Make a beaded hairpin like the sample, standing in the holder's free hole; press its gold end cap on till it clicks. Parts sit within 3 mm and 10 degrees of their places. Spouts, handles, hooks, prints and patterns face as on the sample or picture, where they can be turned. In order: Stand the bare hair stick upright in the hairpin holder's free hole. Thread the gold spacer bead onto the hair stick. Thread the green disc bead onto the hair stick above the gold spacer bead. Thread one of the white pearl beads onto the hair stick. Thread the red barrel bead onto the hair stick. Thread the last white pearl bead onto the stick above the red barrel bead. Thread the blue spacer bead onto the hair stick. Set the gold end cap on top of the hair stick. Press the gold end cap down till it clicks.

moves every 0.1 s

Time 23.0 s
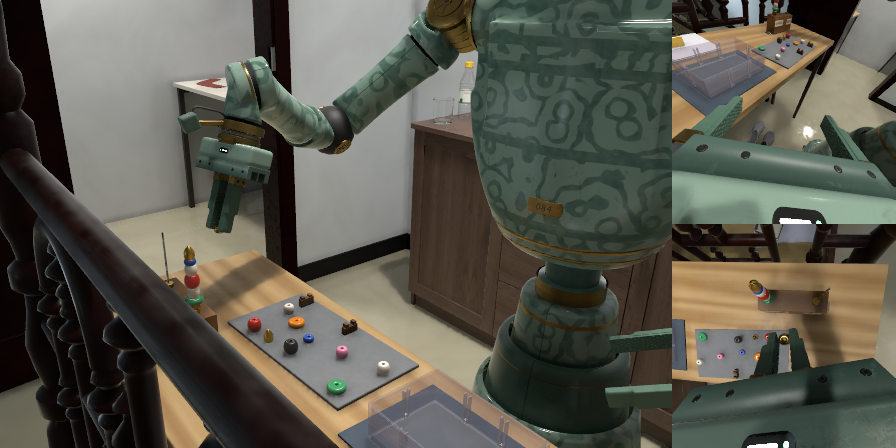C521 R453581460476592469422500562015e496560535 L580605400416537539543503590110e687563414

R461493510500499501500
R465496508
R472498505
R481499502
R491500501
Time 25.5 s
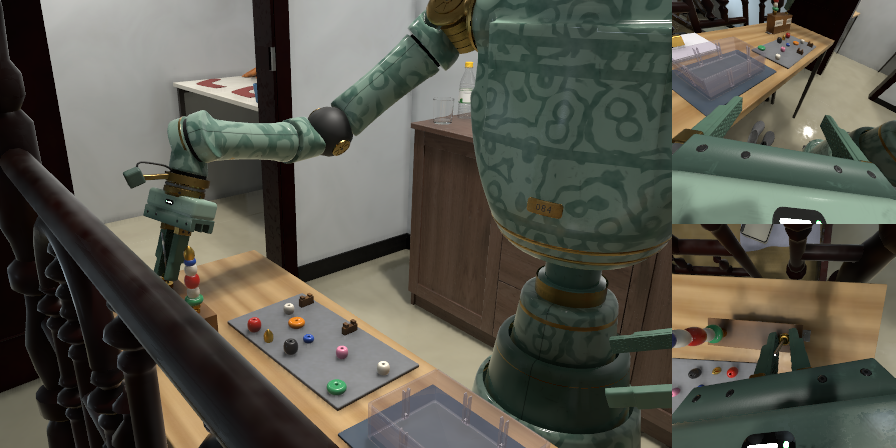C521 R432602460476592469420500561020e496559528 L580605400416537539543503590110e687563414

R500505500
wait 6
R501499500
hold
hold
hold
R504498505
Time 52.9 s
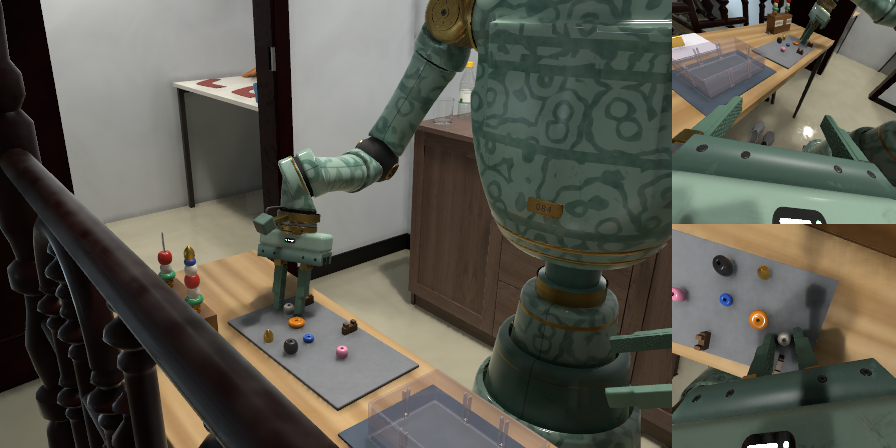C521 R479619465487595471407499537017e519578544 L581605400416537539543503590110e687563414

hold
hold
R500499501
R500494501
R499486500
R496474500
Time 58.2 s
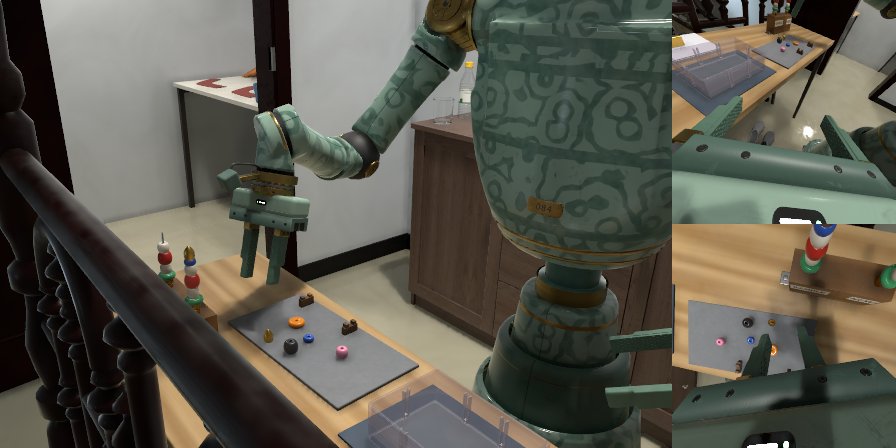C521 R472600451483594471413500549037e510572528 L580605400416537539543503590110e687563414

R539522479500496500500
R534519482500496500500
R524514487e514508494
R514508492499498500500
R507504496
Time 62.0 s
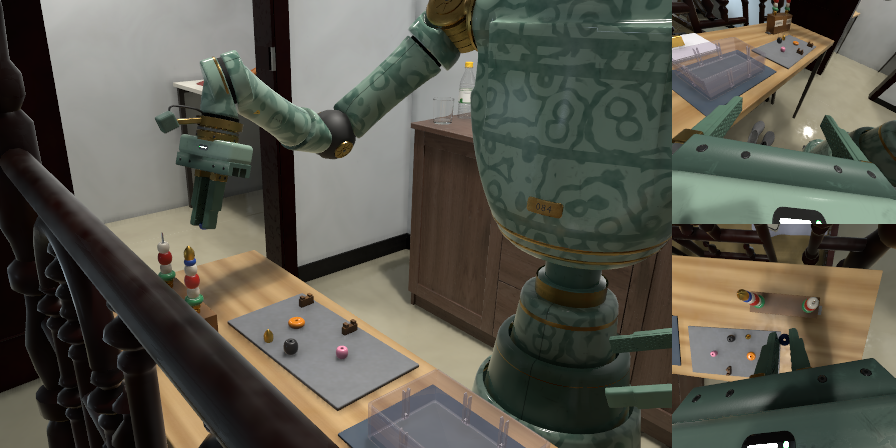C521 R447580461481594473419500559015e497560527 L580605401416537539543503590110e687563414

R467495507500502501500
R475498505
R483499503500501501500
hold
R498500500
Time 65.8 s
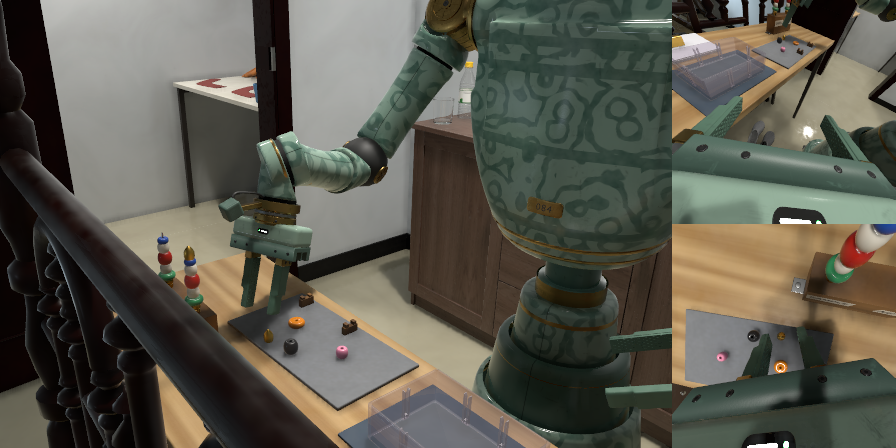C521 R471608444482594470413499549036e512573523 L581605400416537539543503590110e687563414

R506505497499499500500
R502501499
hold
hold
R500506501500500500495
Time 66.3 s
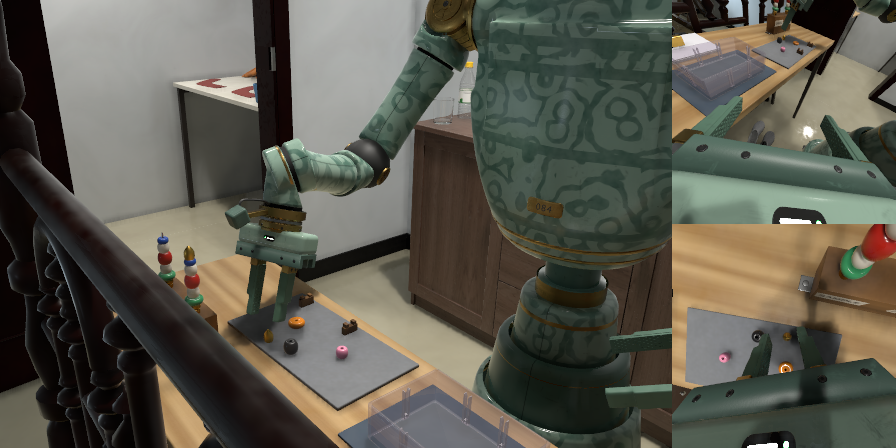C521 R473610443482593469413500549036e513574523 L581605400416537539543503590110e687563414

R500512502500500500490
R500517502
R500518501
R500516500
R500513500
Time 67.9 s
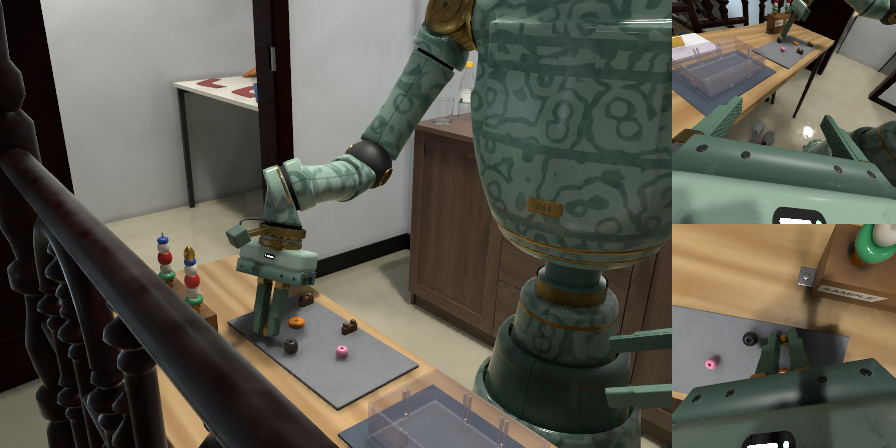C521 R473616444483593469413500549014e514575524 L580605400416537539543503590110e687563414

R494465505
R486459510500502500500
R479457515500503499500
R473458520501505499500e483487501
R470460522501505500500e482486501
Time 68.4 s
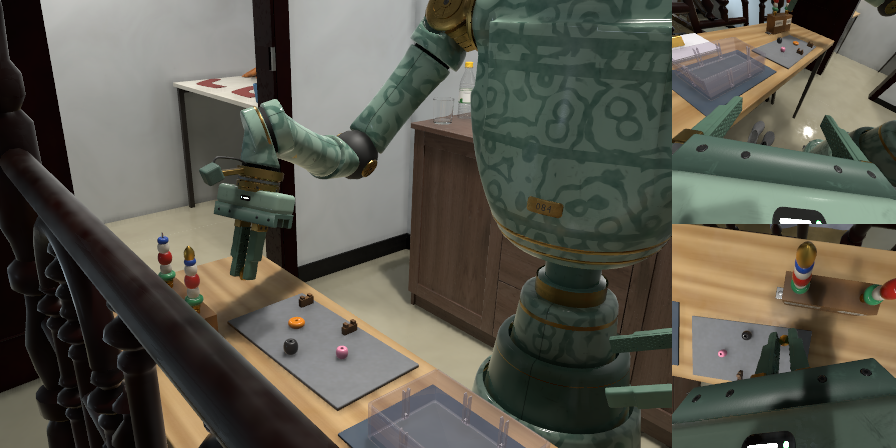C521 R463595451481594470416500554014e508570525 L580605400416537539543503590110e687563414

R467462522500505500500e480484503
R466465522500505500500e479482503
R466472519500504500500e482482501
R466480516500503500500
R467488512500502501500
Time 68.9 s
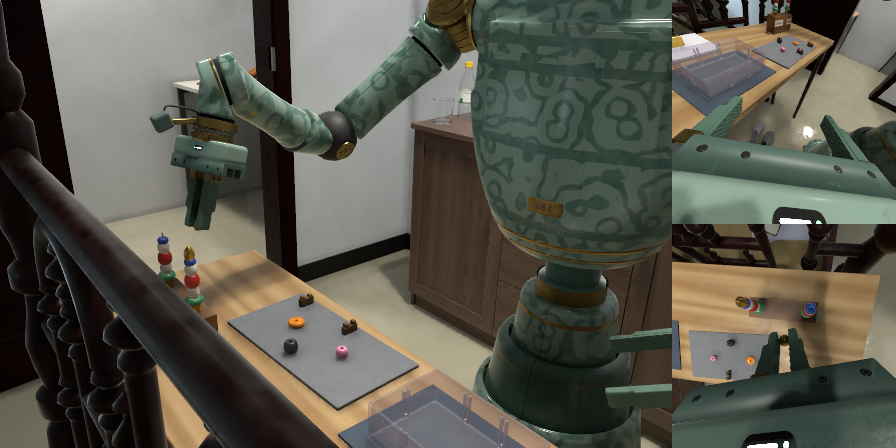C521 R445580461479594472420500560014e498561526 L581605400416537539543503590110e687563414

R468493510500502501500
R475497507
R483498505500501501500
R491499503
hold
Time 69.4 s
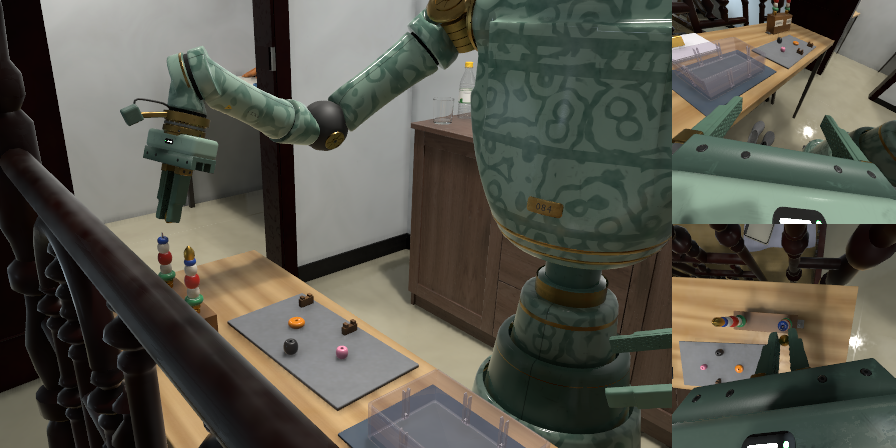C521 R435579463478593472421499561014e494556525 L580605400416537539543503590110e687563414

R500500500
hold
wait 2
R498499496
R495500492
R494502491
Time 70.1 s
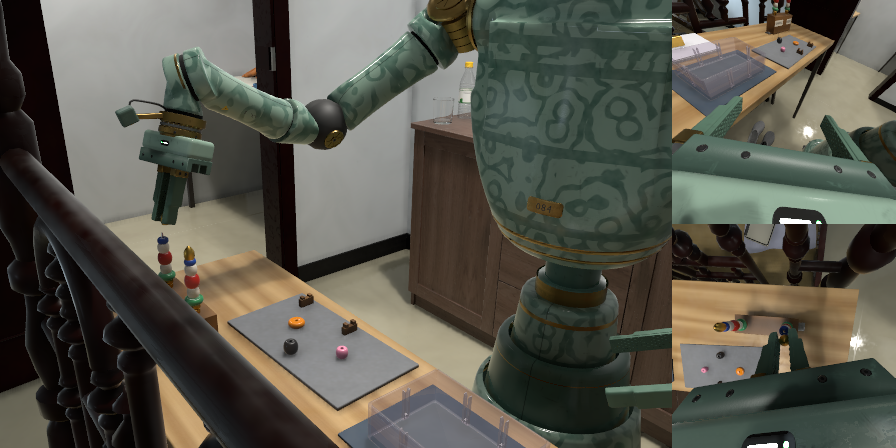C521 R433579461478594472421499561014e493555523 L580605400416537539543503590110e687563414

R495504493
R497505496
R499506499
R500507500
R500507501500500500515
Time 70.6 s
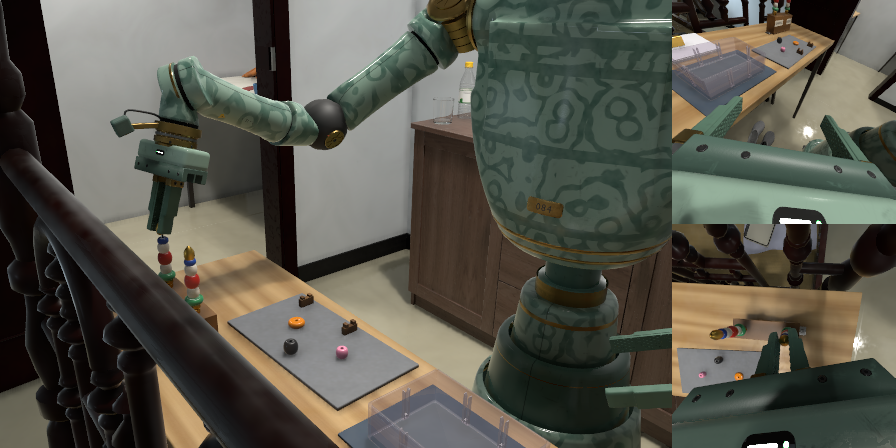C521 R432583459478593472421499561014e493555522 L580605400416537539543503590110e687563414

hold
hold
R501500500
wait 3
R500495501501500499500
R501491501503500497493
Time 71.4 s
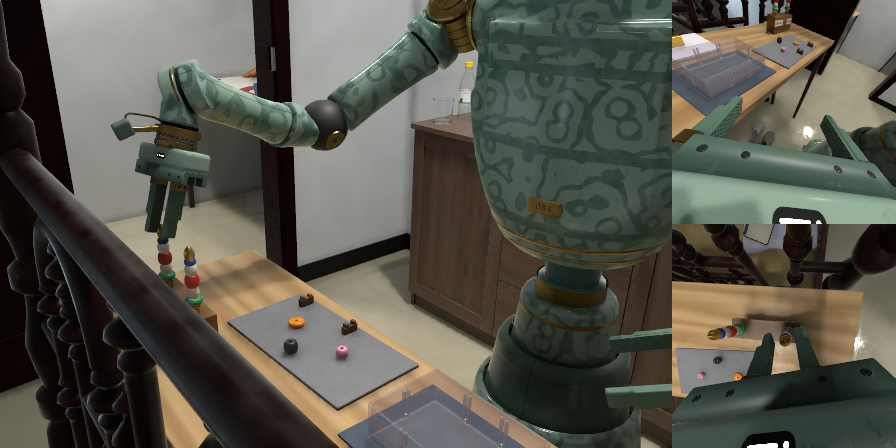C521 R432583460478594473421499561029e493555521 L580605400416537539543503590110e687563414

R502487501506500495500
R503486501508500494494
R503489501507500495500
R503493501504500497491
R502497501502500499500
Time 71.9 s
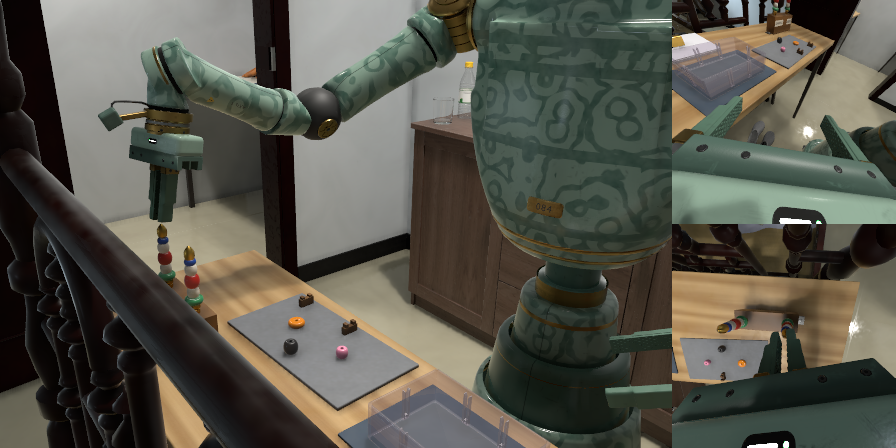C521 R433577460486597483421500561009e490549516 L580605400416537539543503590110e687563414

R501500500501500499491
hold
R500501500500500500500
R500502501
R500503501
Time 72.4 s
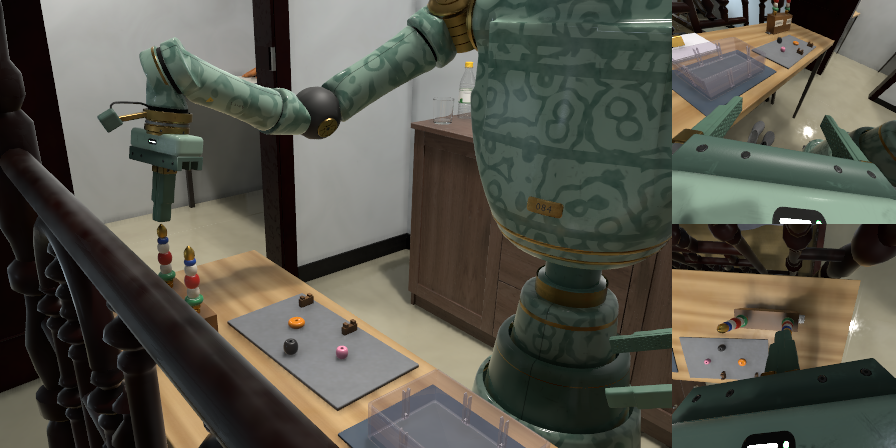C521 R434578460487598483421500561000e490548515 L580605400416537539543503590110e687563414

R500504500
R501505500
R501506500
R500507501
R500509501
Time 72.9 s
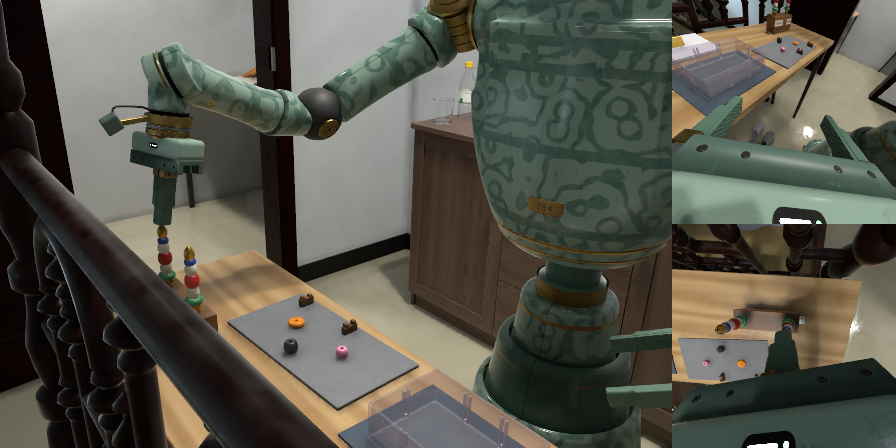C521 R434579460486598483421499561000e491549515 L581605401416537539543503590110e687563414

R500511501
R500512501
hold
hold
R500505501e502503497
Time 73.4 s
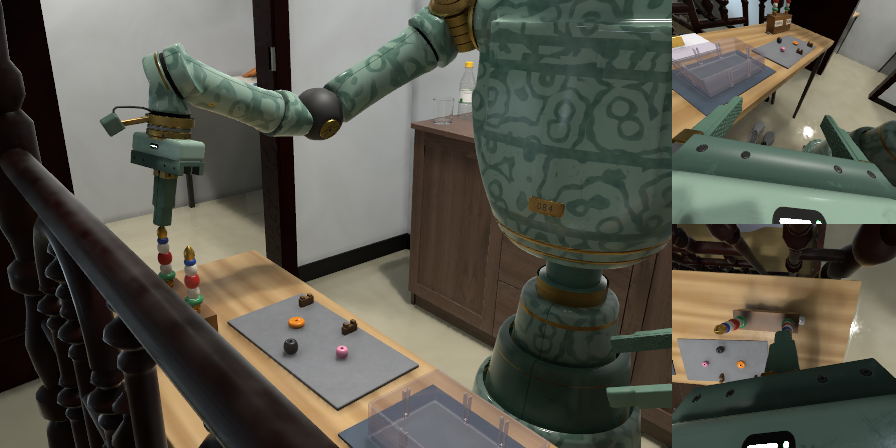C521 R434580460486597483421499561000e491549516 L581605401416537539543503590110e687563414

R500500501501500499510
R502491502500500500506
R505482506499500501534
R511482515496500503500 L501499501
R518487524493500505540
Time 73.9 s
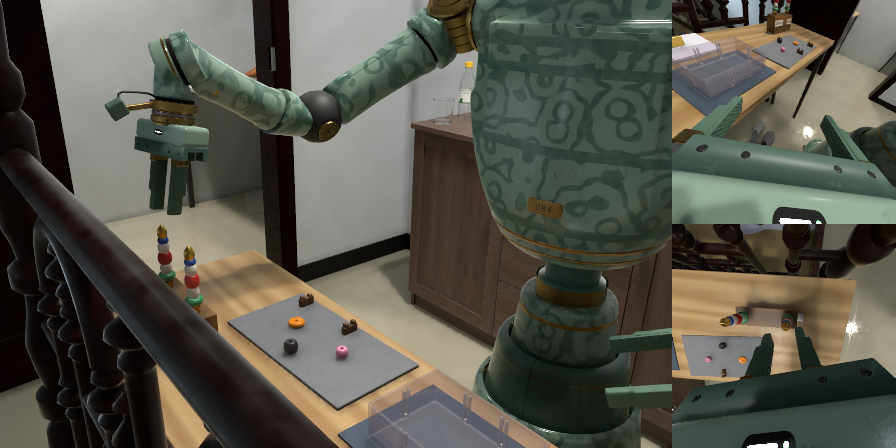C521 R436574463484597481421499561034e491551519 L581605400416537539543503590110e687563414

R524492531491500506538
R528492535490499507540e519526549
R527493533491499507529e521523545
R523494528493500506514e520517537
R516496520495500503500e515511526
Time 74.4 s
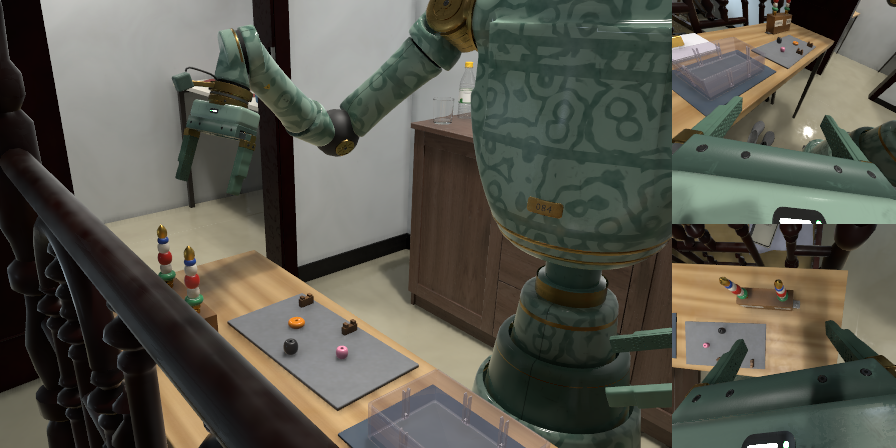C521 R449570479472590466420498561110e500564542 L581605401416537539543503590110e687563414

R510497513497500502500
R505499506
R502500502499500500500
hold
hold
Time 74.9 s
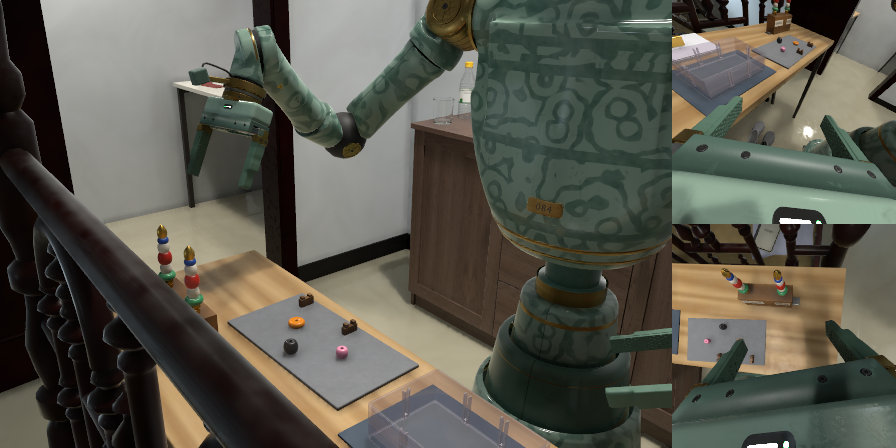C521 R451569482470588463421499561110e503566546 L581605401416537539543503590110e687563414

R500500500
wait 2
R500501499
hold
R500500500
hold
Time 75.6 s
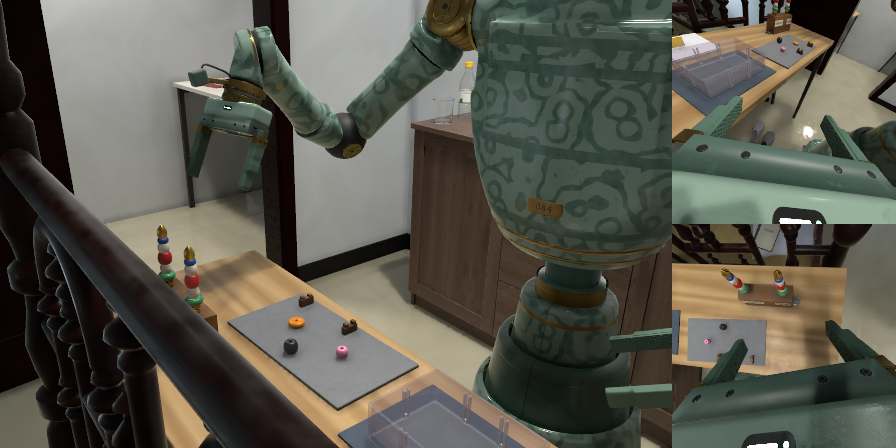C521 R451570482470588463420499561110e503566546 L581605401416537539543503590110e687563414

hold
hold
hold
hold
hold
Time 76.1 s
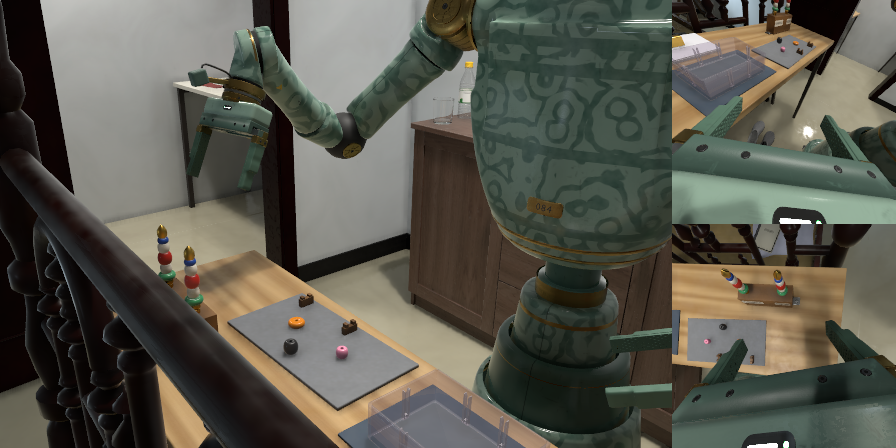C521 R451570482470588463420499561110e503566546 L581605401416537539543503590110e687563414

done
